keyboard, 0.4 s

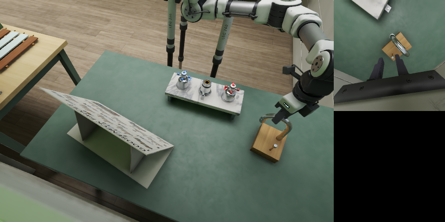R 368 519 308, -1 100 0, 89 1 46, 32. Base. Camera 719, 0 84 54, 100 0 0

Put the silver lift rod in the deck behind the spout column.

> d24 f67 s38
